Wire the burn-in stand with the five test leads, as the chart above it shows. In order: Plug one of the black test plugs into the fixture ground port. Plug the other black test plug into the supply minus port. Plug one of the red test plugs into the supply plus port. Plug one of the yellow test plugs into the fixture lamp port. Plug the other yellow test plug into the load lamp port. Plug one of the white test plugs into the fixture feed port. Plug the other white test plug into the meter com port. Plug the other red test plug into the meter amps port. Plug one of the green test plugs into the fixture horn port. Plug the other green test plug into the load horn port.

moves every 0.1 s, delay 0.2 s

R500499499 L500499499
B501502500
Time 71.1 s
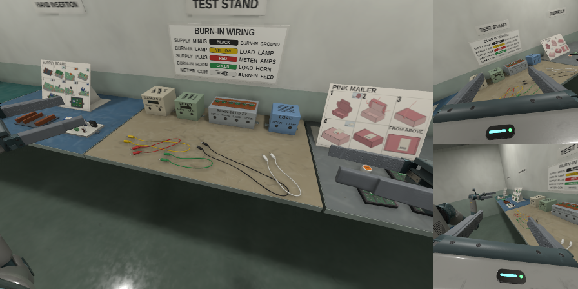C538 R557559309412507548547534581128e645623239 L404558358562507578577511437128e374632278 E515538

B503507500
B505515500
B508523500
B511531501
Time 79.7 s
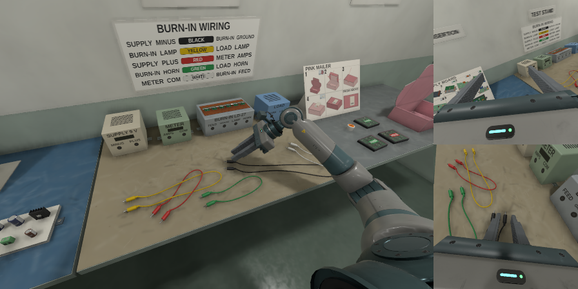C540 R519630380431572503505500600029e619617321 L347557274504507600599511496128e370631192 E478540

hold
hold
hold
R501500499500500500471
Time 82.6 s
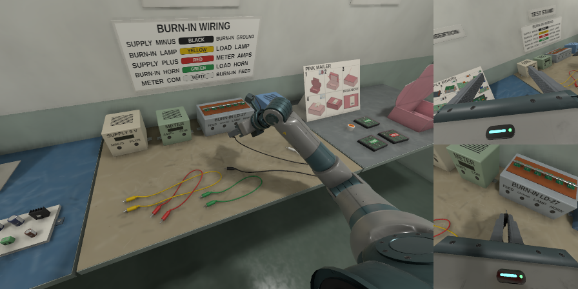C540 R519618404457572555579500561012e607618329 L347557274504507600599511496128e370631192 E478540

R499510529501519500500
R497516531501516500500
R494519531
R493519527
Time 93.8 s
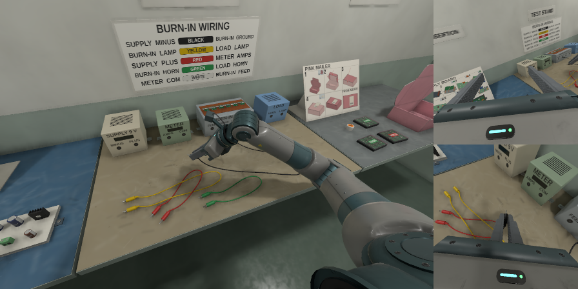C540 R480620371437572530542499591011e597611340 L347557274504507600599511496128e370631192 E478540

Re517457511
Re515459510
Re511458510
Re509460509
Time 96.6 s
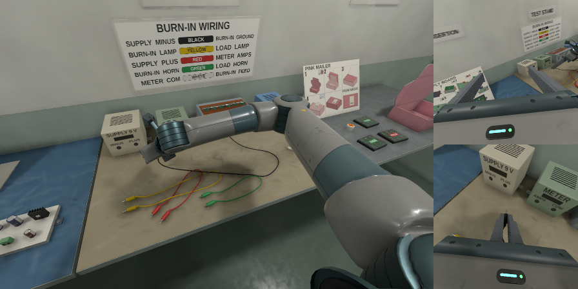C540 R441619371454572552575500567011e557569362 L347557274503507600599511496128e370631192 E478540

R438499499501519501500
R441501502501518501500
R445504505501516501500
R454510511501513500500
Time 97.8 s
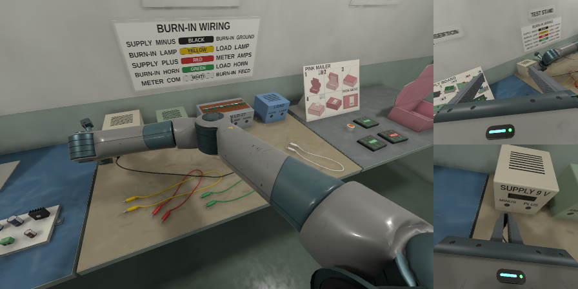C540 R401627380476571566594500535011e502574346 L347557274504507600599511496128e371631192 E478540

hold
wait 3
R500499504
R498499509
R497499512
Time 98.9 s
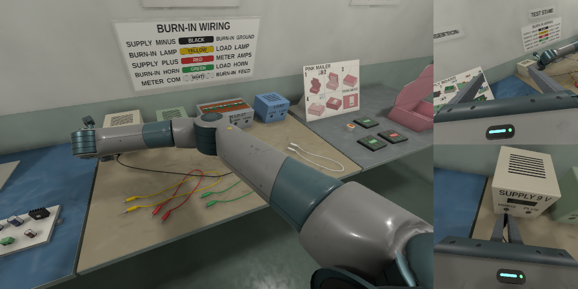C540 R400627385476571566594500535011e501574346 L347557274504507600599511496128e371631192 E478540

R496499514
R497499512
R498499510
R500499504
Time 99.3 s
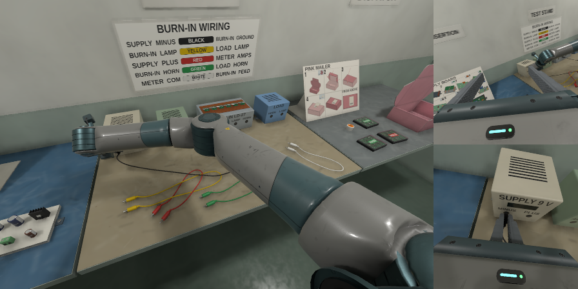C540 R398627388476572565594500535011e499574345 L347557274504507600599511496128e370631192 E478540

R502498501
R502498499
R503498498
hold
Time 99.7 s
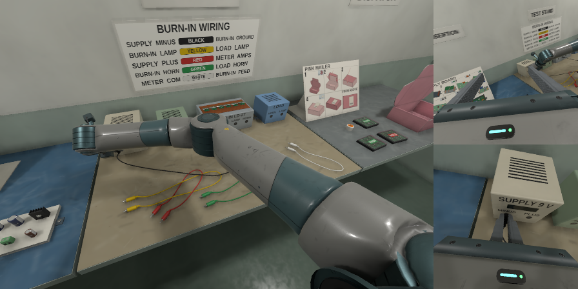C540 R398627389476572565594500535011e499573345 L347557274504507600599511496128e370631192 E478540

hold
hold
R502498498500500500518
hold
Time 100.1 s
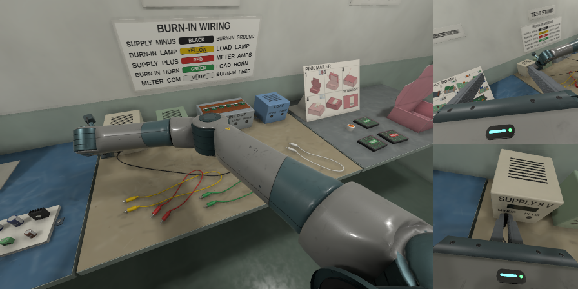C540 R399627388475571566594500535011e500574345 L347557274504507600599511496128e371631192 E478540

hold
hold
R502497499
R503490495
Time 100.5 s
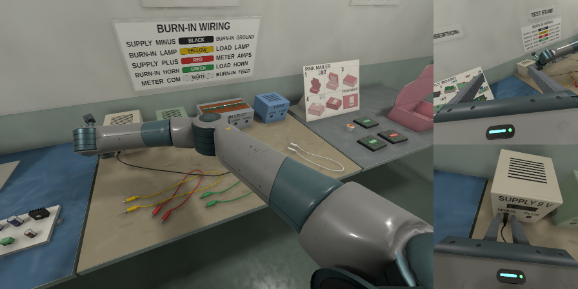C540 R399627388475571566594500535029e500574345 L347557274504507600599511496128e371631192 E478540

R505480490
R508470484
R510463479500497500500
R515463474500492500500
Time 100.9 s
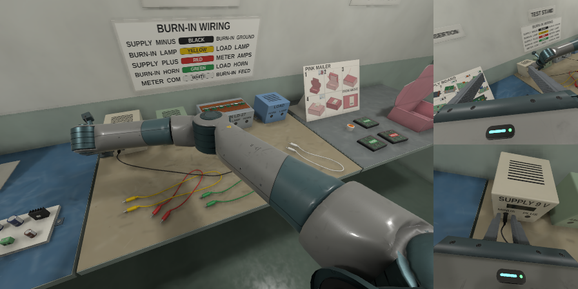C540 R399624386475571566594500535029e501572345 L347557274504507600599511496128e371631192 E478540

R519468472500485500500
R522479474500480500500
R523489476499477500500e546494522
R523497478499475500500e547498520
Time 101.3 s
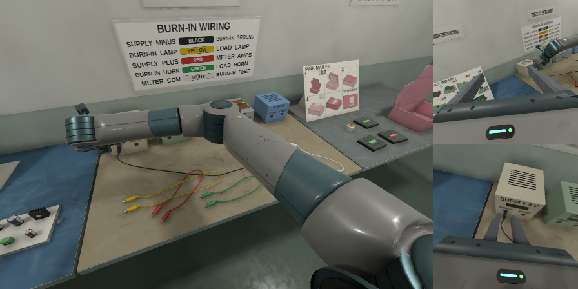C540 R404613378469571563590500544029e507567350 L347557274504507600599511496128e371631192 E478540

R522500478499475499500e548498518
R522501478500474500500
R523501478500474500500
R523501478500474500500
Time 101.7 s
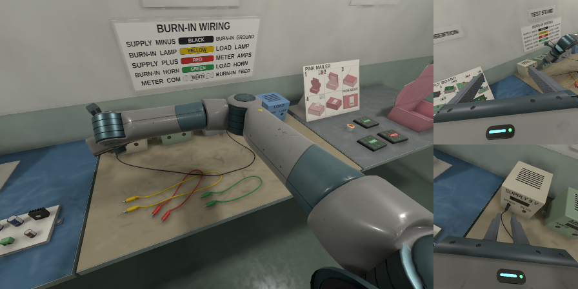C540 R410611371453571553575500567029e522565357 L347557274504507600599511496128e371631192 E478540

R523501478499475500500
R523501477499475500500
R523501477499475500500
R524501477500474500500e543494505
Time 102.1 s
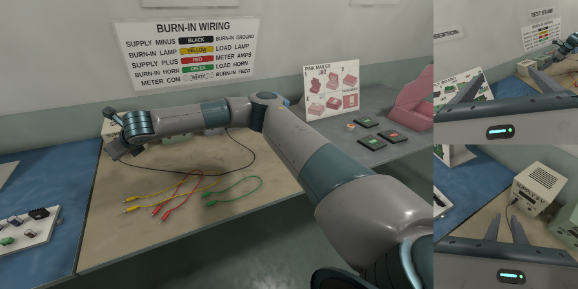C540 R417612364440571537553500585029e538566361 L347557274504507600599511496128e370631192 E478540

R525501477500474500500e539492503
R525500477500474500500e538492502
R525500477499474500500
R526501477499475500500
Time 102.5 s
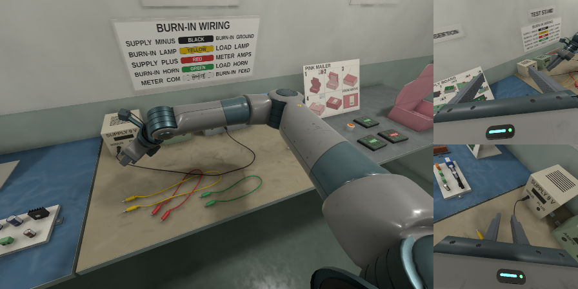C540 R425612357432571519527499596029e552564363 L347557274504507600599511496128e370631192 E478540

R526501477499475500500
R526501477499475500500
R526501477500474500500
R527501477500474500500
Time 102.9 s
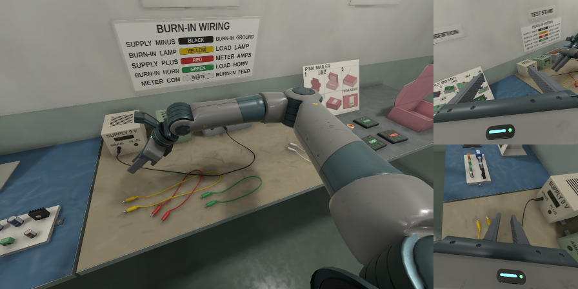C540 R433613349430571499499500600029e563563363 L347557274504507600599511496128e370631192 E478540

R527501477500474500500
R528501477500474499500
R528500477500474500500
R528500477500474500500
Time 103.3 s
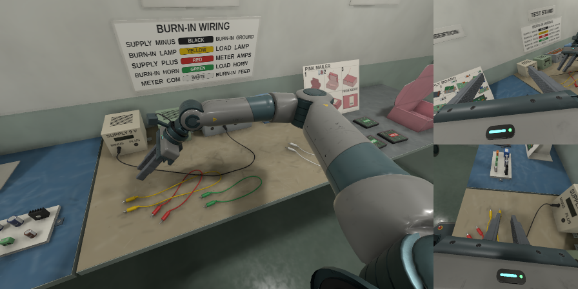C540 R441614342433571480471500596029e570564362 L347557274504507600599511496128e370631192 E478540

R528501477499475500500
R529501477499475500500
R529501478500475500500
R529501478500475500500
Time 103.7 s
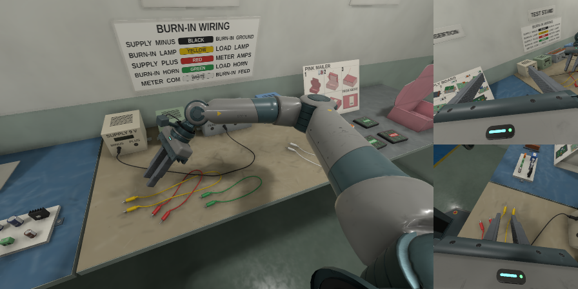C540 R450614335442571462445500583029e574568361 L347557274504507600599511496128e370631192 E478540

R529502479500475500500
R527505481500477499500
R524509483500479499500e495507500
R519514487500484499500e495507500
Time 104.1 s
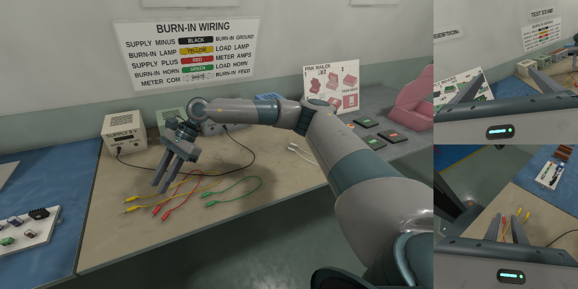C540 R459615328454571447424500565029e575571361 L347557274504507600599511496128e370631192 E478540

R514519491500489500500e497510499
R509520494500493500500e497511499
R505518497
R503512498
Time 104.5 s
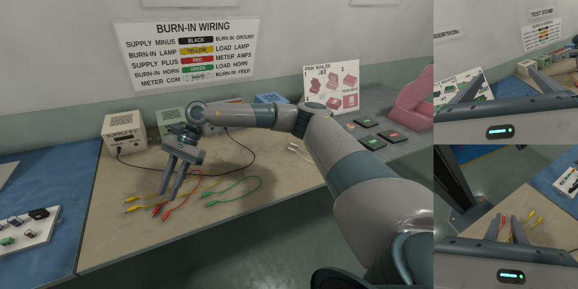C540 R465620324464572440414500551029e574573361 L347557274504507600599511496128e370631192 E478540

hold
R501501500
hold
hold
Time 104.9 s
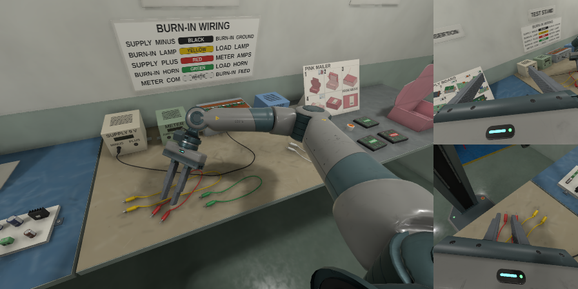C540 R465624324466572439413500549029e573576360 L347557274504507600599511496128e370631192 E478540

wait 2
R497508494
R494516490
R491526486
R491529486
R494528490
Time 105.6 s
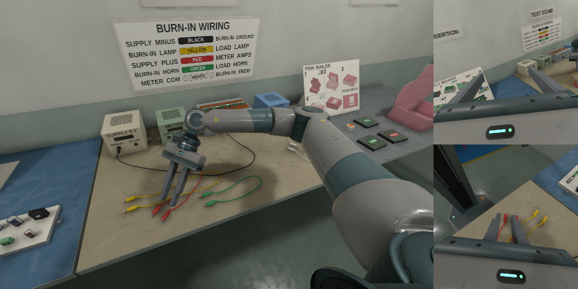C540 R464626323466572439413500549029e572577360 L347557274504507600599511496128e370631192 E478540

R497522494
R500514498
hold
hold
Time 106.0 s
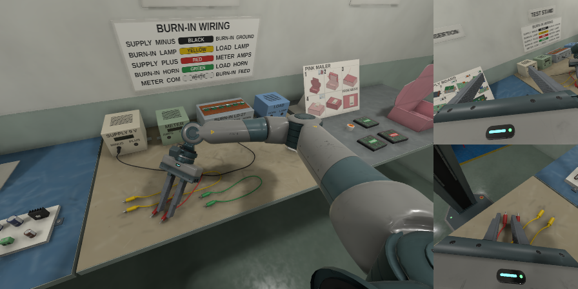C540 R462635319466572439413500549029e570583359 L347557274504507600599511496128e370631192 E478540

hold
R501499499501499500471
hold
hold
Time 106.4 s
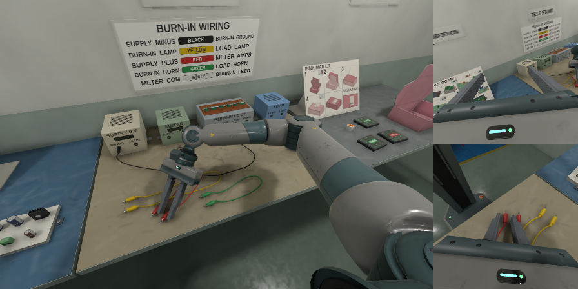C540 R462636319466572439413500549029e570584359 L347557274504507600599511496128e370631192 E478540

R501500499500500500500
hold
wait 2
R501490500
R501479500
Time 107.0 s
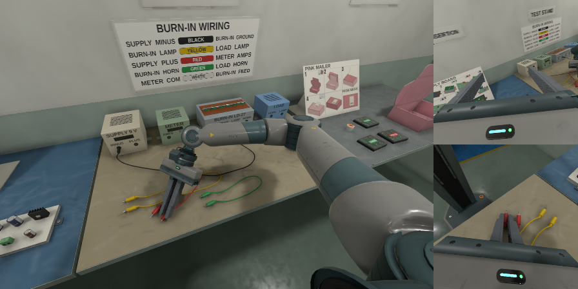C540 R462636319466572439413500548012e569584359 L347557274504507600599511496128e370631192 E478540

R500465501500501500500e501481504
R498458502500504500500e502474505
R494459506500509501500
R489465511500515501500
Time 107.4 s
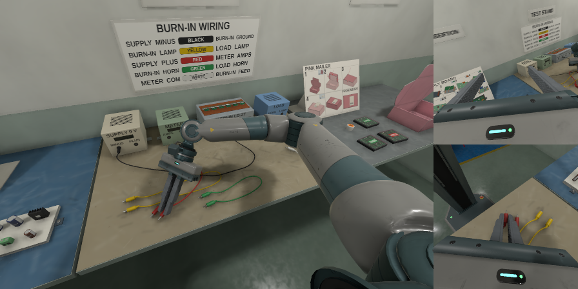C540 R462630319466572440413500549012e569581360 L347557274504507600599511496128e370631192 E478540

R485477516499520501500
R483487519499523501500
R482494520499524500500
R482497521500525500500
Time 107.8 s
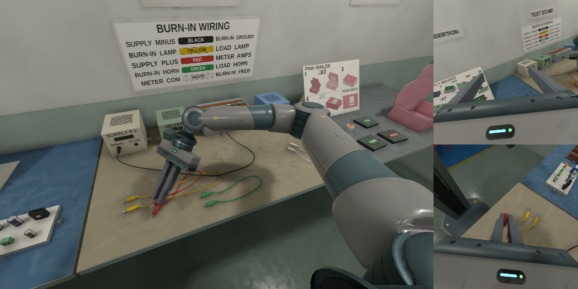C540 R458620323456572446422500563012e572573361 L347557274504507600599511496128e370631192 E478540

R483498521500525500500
R483499521501525500500
R484499521501525501500
R484499521501525501500
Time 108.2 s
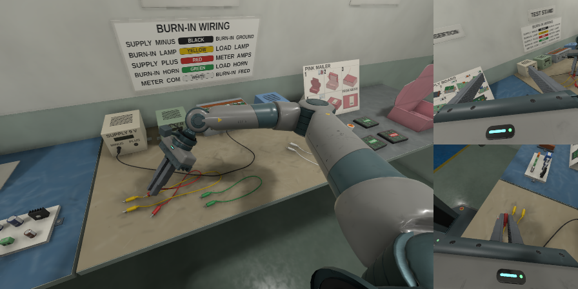C540 R451619330443572460442501582012e574571361 L347557274504507600599511496128e370631192 E478540

R484498521500525501500e498486502
R484498521500524500500e492489502
R484498521500524500500e489492502
R485498521500524500500e488496502
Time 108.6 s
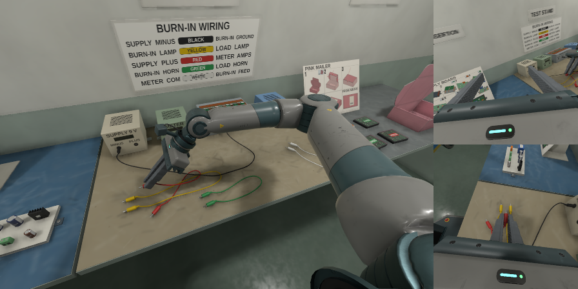C540 R446619337434572477467500594012e575567361 L347557274504507600599511496128e370631192 E478540

R486499521500525501500
R486498522500525501500
R486498522500525500500
R486498522500525500500
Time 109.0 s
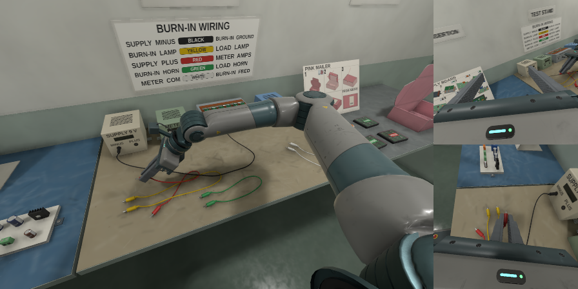C540 R441619344431572495494500600012e571565362 L347557274504507600599511496128e370631192 E478540

R486498521501525500500
R487498522501525500500
R487498522501525501500e470508500
R488498522501525501500
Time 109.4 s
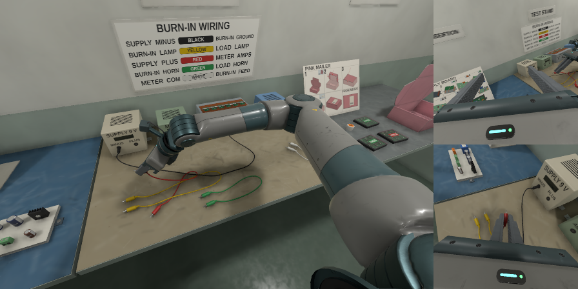C540 R436619351432572514521500598012e565568362 L347557274504507600599511496128e370631192 E478540

R488498521501525501500
R488498520500525500500
R488498521500525500500
R489498521500525500500
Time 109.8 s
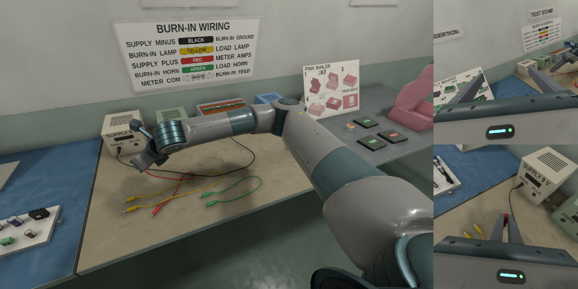C540 R431619359439572533547500588012e555571362 L347557274504507600599511496128e370631192 E478540

R490498521501525500500
R490498520501525500500e457501493
R490499520501525500500e457499492
R490499520501525500500
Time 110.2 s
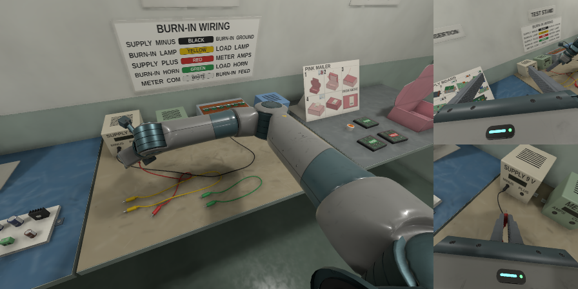C540 R427618366450572548570500572012e543573361 L347557274504507600599511496128e371631192 E478540

R489501521500524500500
R489504523500522500500
R488510527500519500500
R488516530501515500500
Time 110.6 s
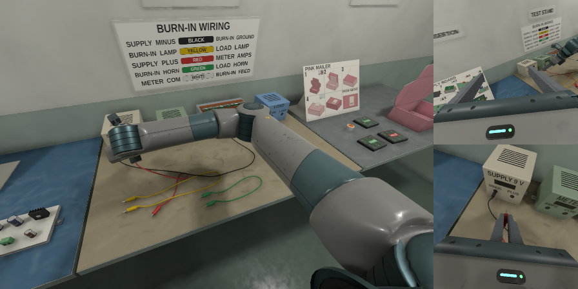C540 R424619373466572560587500550012e529573358 L347557274504507600599511496128e371631192 E478540

R490519529
R491519526
R493513521501501501500
R495507517
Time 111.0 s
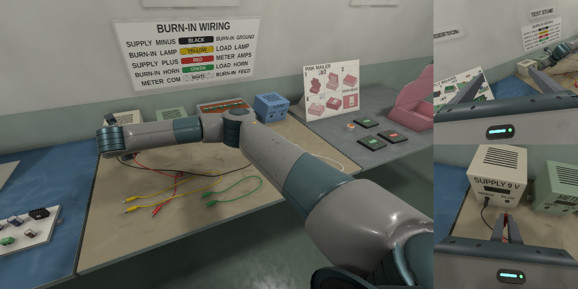C540 R420624382476572565594499535012e520575355 L347557274504507600599511496128e371631192 E478540

R498502510
hold
hold
hold
